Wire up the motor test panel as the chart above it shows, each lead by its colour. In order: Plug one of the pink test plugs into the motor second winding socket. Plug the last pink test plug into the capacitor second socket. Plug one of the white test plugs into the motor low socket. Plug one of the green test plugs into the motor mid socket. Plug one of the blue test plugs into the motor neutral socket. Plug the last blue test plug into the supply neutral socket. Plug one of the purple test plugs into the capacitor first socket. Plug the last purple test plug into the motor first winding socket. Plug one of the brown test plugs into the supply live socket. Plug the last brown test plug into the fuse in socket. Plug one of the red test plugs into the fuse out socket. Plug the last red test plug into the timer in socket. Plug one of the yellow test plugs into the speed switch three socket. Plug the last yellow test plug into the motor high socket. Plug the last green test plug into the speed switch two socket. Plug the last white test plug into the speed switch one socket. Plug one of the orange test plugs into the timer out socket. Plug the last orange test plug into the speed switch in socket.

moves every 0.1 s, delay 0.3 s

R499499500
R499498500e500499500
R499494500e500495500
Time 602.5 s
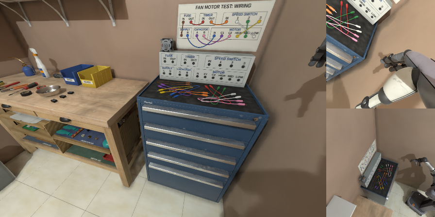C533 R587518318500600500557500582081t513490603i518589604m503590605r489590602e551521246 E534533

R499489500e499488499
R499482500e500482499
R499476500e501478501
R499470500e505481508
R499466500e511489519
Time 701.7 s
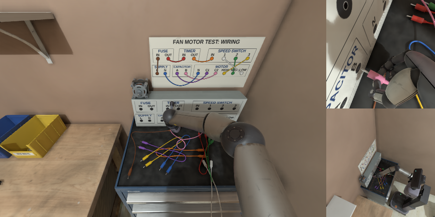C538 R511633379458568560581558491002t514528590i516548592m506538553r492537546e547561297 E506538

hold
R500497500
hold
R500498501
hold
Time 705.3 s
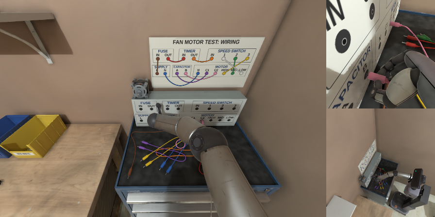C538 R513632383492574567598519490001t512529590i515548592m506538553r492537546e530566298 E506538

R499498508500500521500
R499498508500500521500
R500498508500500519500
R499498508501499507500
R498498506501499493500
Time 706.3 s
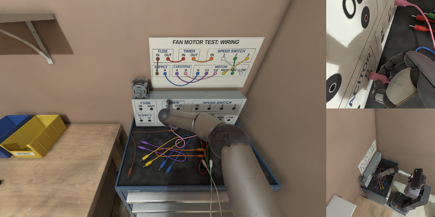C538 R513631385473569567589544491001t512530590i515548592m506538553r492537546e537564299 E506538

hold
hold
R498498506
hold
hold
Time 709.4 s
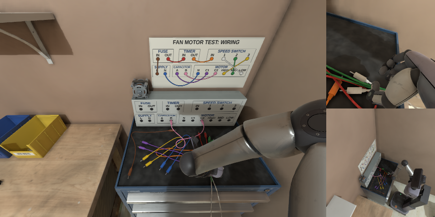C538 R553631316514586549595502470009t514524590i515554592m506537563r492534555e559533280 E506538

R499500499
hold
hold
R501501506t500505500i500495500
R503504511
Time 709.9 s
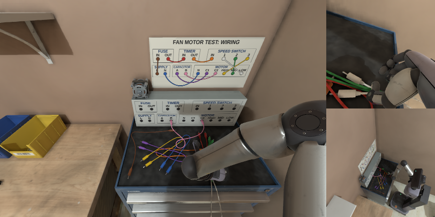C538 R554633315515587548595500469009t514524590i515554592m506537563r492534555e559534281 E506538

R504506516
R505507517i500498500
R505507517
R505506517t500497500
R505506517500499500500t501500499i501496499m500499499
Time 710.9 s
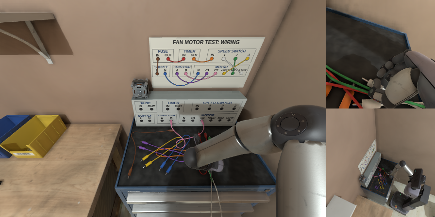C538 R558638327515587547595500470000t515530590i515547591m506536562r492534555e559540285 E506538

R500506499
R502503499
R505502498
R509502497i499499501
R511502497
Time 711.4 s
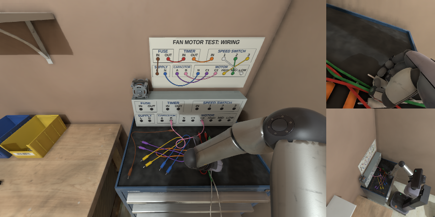C538 R558641327515587548595500470001t515530591i516549591m505536562r492534555e559542287 E506538

R513502496
R512501497t499501499
R510500497t499502499
R507497498i500499499
R503494499
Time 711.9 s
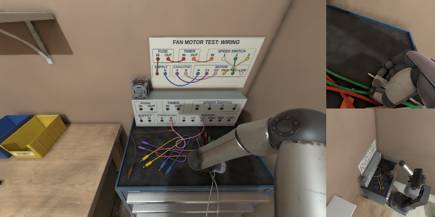C538 R562642326515587548595500470001t515529591i515549592m505536562r492534555e561542286 E506538

R500488499t500502499
R499484499i500498499
R499486499
Rt500503499
R499497500t501503499
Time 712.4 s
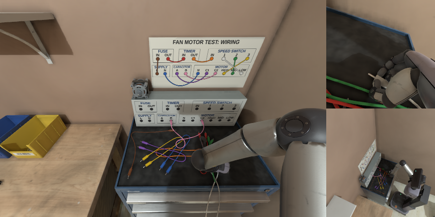C538 R565639325515587548595500470001t514529591i515550592m505536562r492534555e563539284 E506538

hold
Rt501503498
Ri500497498
hold
R499499499t500499498i500501498
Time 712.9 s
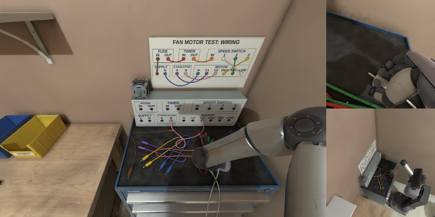C538 R565637326515587547595500470001t515529591i515550592m505536562r492534555e563538283 E506538

R496497494500504500500t500497499i499503499
R492495489500508500500t500496499i499504499
R489494485500511500500t500496501i499504501
R487493484500512500500
R487493484500513500500i500501501
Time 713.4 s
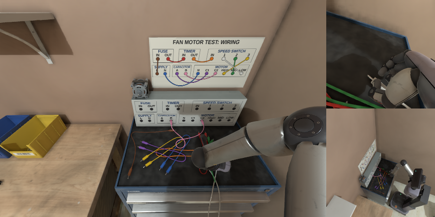C538 R564636324517587547594500466005t515527589i515552591m505536562r492534555e562538283 E506538

R488493483500513499500
R488493483500513500500
R488493484500513500500
R491495488500509500500
hold
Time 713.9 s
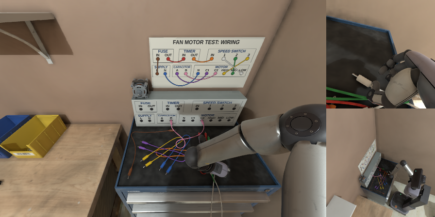C538 R559634317525587543587500450008t515525590i515555592m505536562r492534555e560537283 E506538

hold
hold
hold
R503505506500497500500
R508511511500494500500
R511515516500491500500
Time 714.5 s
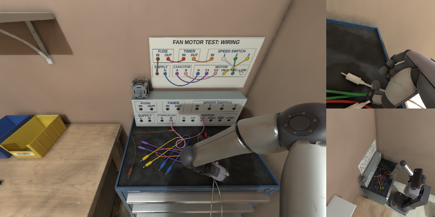C538 R557633314528587541582500443008t515525590i515555592m505536562r492534555e559537283 E506538

R512516517500491500500
R509515514500493500500
R506515510
R504514507
R502513505
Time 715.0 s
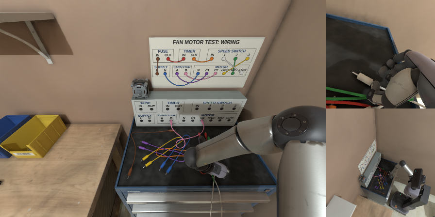C538 R561638320524587543587500451008t515525590i515555592m505536562r492534555e560539285 E506538

R501508503
R500504501
hold
hold
hold
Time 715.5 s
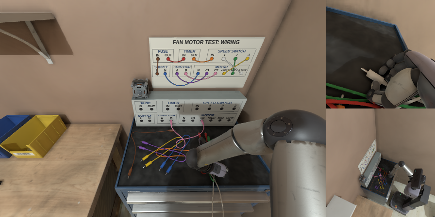C538 R563643322523587544588500453008t515525590i515555592m505536562r492534555e560544288 E506538

Rt499504500i500496500
Rt499505500i500495500
hold
Ri501495500
Rt500499499i501498499
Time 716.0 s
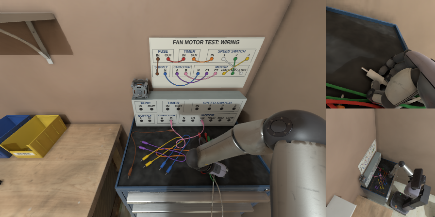C538 R563643323523587544588500453004t515527590i515552591m505536562r492534555e560544288 E506538

Rt500505497i501493496m501500498r500500498
Rt501511494i502488493m501500497
Rt501513494i502488493r500500497
Ri502489494m500500497
R499497500i502489494r500500498
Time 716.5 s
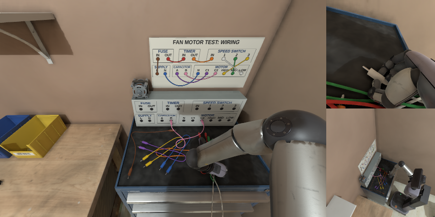C538 R563643323523587544588500453002t515528589i515549590m505536561r492534554e560544288 E506538

R500493500m500500497r500500498
R499487500t501510496i500490495r500500498
R499483499t501506498i501493498m500500497r500500498
R499482499t501505498i501494498r500500498
R499484499m500500498r500501498
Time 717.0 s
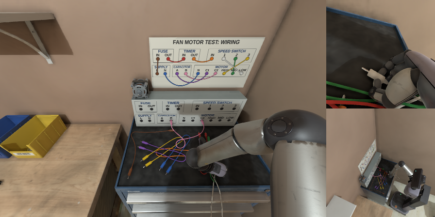C538 R563642323523587544588500453000t514529589i515548591m506536557r492534551e560544287 E506538

R499489499m500501498r500501498
hold
hold
Rt501506498m500501500r500501499
R499499500
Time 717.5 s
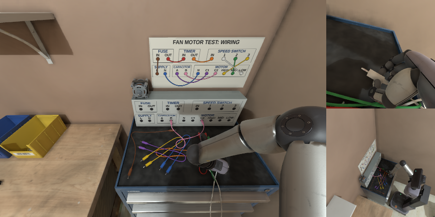C538 R563636322523587544588500453001t514529590i515548592m506537553r492535548e561539284 E506538

hold
hold
R508494507501495505500
R517490516502490511500
R527486524502486515500
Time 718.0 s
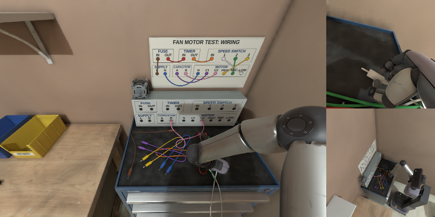C538 R563636323523587544588500453002t514528590i515548592m506538553r492536547e561539284 E506538

R533487529502484517500
R537488536503482515500
R541490542504481514500t501507497
R544492547504483512500t501508496i502492495
R546494550504486510500t501510496i502491495
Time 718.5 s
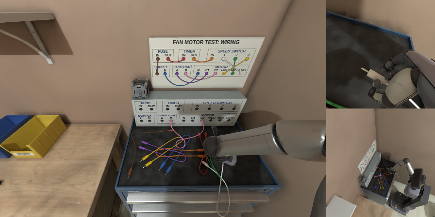C538 R571632331501588548593517467002t514528590i515548592m506538553r492536547e572537276 E506538

R547496552504490509500t502511495i502489494
R546498552504494509500t502512494i502488493
R540501553504495510500t502513493i502487492
R531504553505495510500
R520505548505494510500
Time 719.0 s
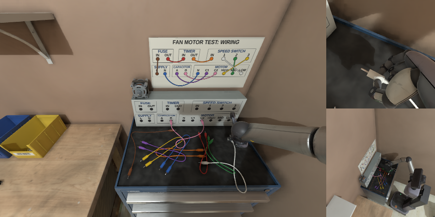C538 R589630351476583550593534488001t514529590i516548592m506538553r492536547e586544269 E506538

R511506540505494509500
R504504525504495507500
R500502512
hold
Rt502509496i502491495r500501500
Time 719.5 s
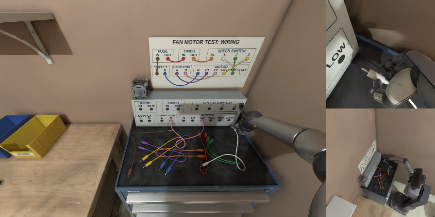C538 R600631371461576552588547498001t514529590i515548591m506538553r492536547e588560277 E506538

Rt501505498i501494497
hold
hold
hold
hold
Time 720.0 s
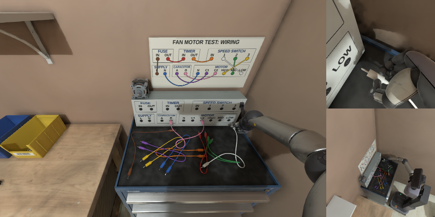C538 R600632373458574552587549500002t514529590i515548592m506538553r492537547e588563278 E506538

R498498499
hold
hold
hold
hold
R498502503501504499500
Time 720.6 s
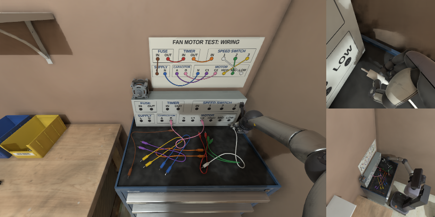C538 R600632373458574552587549500002t514528590i515548592m506538553r492537547e587563278 E506538

R496504506502508499500
R495506509503511498500
R495506510503511498500
R497504511503508499500
R498502511
R499500509
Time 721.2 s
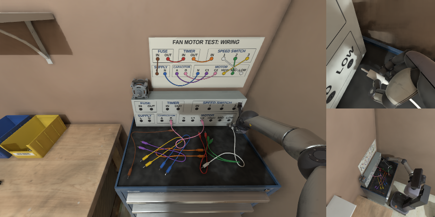C538 R599633375464574557588548494002t514528590i515548592m506538553r492537547e585563280 E506538

R499499506
R499499504
R498498502
R498498501
R498497500
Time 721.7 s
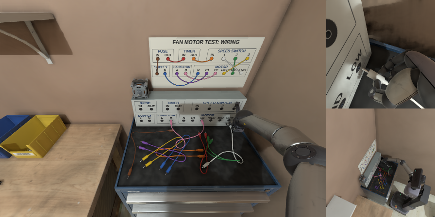C538 R599634379467573560587548490002t514528590i515548592m506538553r492537547e581566284 E506538

R499497500
R499496500
R499496500
R498496500
R498496500
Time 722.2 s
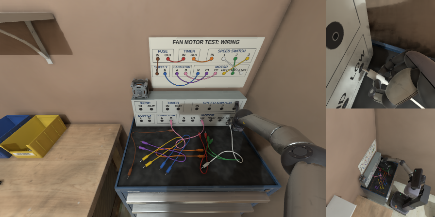C538 R599634380467573560587548490002t514528590i515548592m506538553r492537547e581567285 E506538

R498496500
hold
R499498501
R499499501t502507497
Rt502509496i501493496
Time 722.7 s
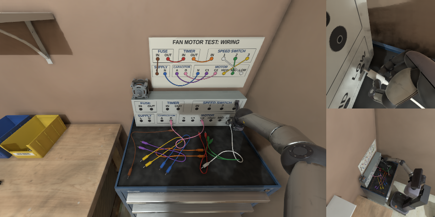C538 R599633380467573560587548490002t514528590i515548592m506538553r492537547e581566285 E506538

Rt502510495i502491495
Rt502511494i502490494
Rt502512494i502489494
Rt502513493i503487493
hold
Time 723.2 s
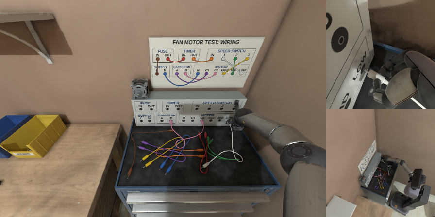C538 R599633381467573560587548490001t515529590i515548592m506538553r492537547e580567285 E506538

hold
Rt502511494i503489493
Rt502513494i503487493
hold
R501498500
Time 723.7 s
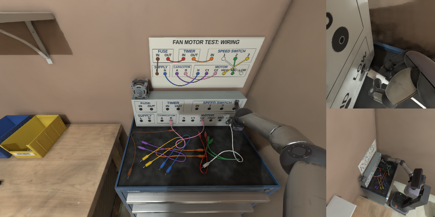C538 R599633381467573561587548490001t515529589i515548592m506538553r492537547e581567285 E506538

R503496499t502513493i503487492
R504495499
hold
R501498500
R500499501
R500499502502501497500
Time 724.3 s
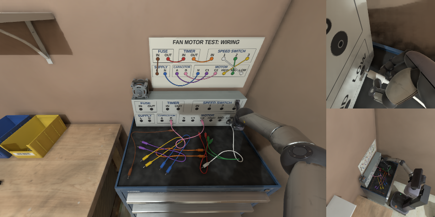C538 R600632381467573560587548490001t514529590i515548592m506538553r492537547e581567285 E506538

R499498503503502493500
R499497503504502489500
R499497503505502486500
R498497504505502484500
R498498504505502483500
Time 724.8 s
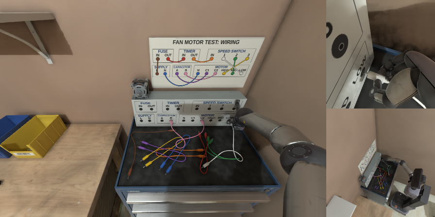C538 R600632381471573562589544490001t513529590i515548592m506538553r492537547e580565286 E506538

R498498504505502482500
R498498503505501482500
R498497503503501482500
R498497503501500483500
R499497503500500487500
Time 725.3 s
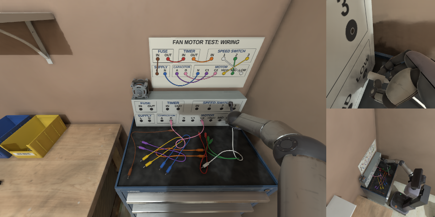C538 R601632382490573567597523490001t513529590i515548592m506538553r492537547e573561289 E506538

R499497503500500492500
hold
hold
R499498504500500504500
R499498506500500510500t504517491i504483489
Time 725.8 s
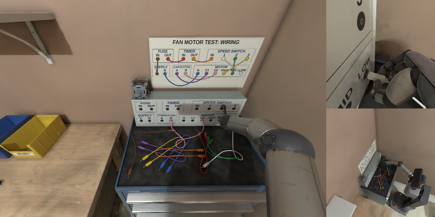C538 R601632383503573568599505490001t513529590i515548592m506538553r492537547e568561292 E506538

R499498506500500516500t504518490i504482488
R499497507500500519500
R498498507500500520500
R498498507501500521500
R497497507501499521500
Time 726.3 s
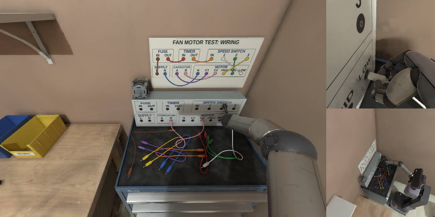C538 R601632384495574567598516489001t511530590i515548592m506538553r492537547e572562291 E506538

R498497507501499519500
R497497507501499507500
R497498507500500493500
R496497505500500482500
R496497505501499478500
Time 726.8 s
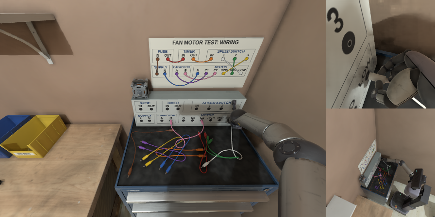C538 R600632385475569568590543489001t511530590i515548592m506538553r492537547e578567288 E506538

R496498505501499477500e472491513
R497498506501499477500e472495512
R497497506501500483500
hold
hold
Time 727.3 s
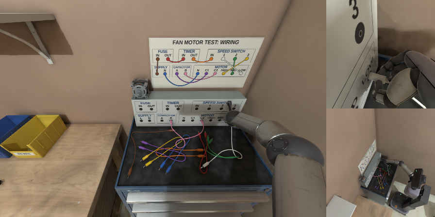C538 R601632385492573567597520489001t511530590i515548592m506538553r492537547e570563292 E506538

hold
hold
R497498501
R497498496t506512493i503487492m500499502r500499502
R498496494t504503498i501497497m500498506r500499504
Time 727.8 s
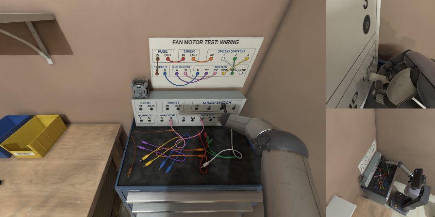C538 R601632385501574568599509489001t511530590i515548592m506538553r492537547e567563293 E506538

R497494493t503495501i499505500m500500507r500498507
R498489493t502494501i499506500m500501506
R498485490t501494501i499505499m500500505r500499506
R495482483499504499500t501497500m500500502r500499504
R488481476498508499500i500501500m500499501r500499502
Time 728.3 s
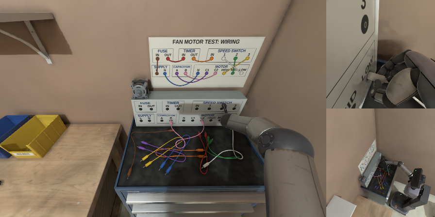C538 R601631383501573568599509489002t514529590i515551592m506536558r492535550e567560291 E506538

R472485472498513497500t500501500i500499500
R456491471498517497500r500500499
R447498471498521497500
R445503472499523498500
R450504471499524499500
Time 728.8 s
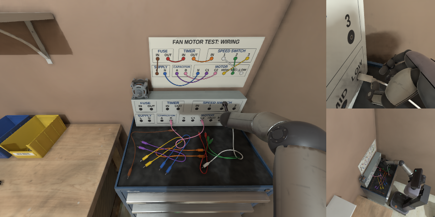C538 R596624375508574566598507480009t515524591i515555592m506536562r492533556e564549289 E506538

R454505469499524500500
R454505464496523502500e472499505
R452506460493521503500
R452507460491519504500
R456509463489517504500
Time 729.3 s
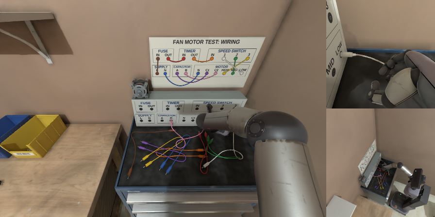C538 R576625363530575559586505450008t515525591i515554591m506536562r492534555e551547291 E506538

R469514474490515504500
R482518487492512504500
R493515496495508503500
hold
R499502499
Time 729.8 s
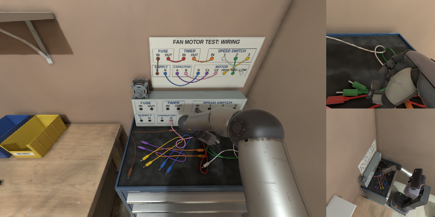C538 R561629350539582542572502431008t515525591i515554591m506536562r492534555e545548293 E506538

hold
hold
hold
hold
hold
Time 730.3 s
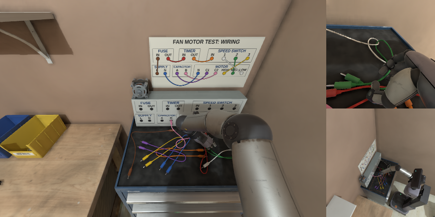C538 R559633348539585536567500426008t515525591i515554591m506536562r492534555e545552295 E506538

R500499499
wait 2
R505501504500499500500t500504499i501495500
R509503509500498500500
R513505513500497500500t500503500
R514506514500496500500t500502500i500498500
R514506514500496500500
R514506514500496499500t500498500
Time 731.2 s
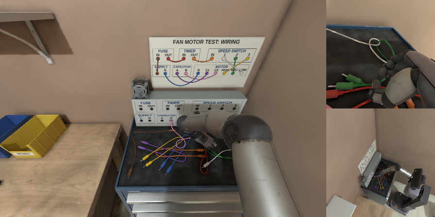C538 R560633350539585536568500426004t515527590i515551592m506536562r492534555e545553295 E506538

R514505514500496499500t500501499i500496499r500500499
R513506513t500501500i500499500r499500500
R509507510501498500500t500503499i500498499r500500499
R505509505t500501501i500502501r500500501
R501509501
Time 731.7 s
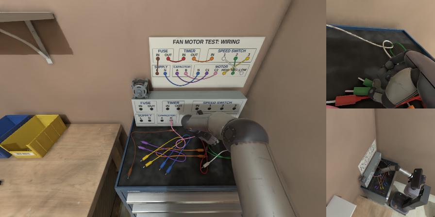C538 R566636356537585538571500430001t515528590i515548591m506536562r492534555e547558296 E506538

R500508499
R500505498
R502503498
R506503497
R510503496
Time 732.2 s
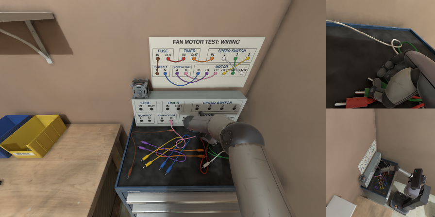C538 R569640359536585539573500431000t515530590i516549592m506536562r492534556e548562297 E506538

R513503496t498499501
R515504496t498498502
R514504496
R512503496499500500500t497497502
R507499497
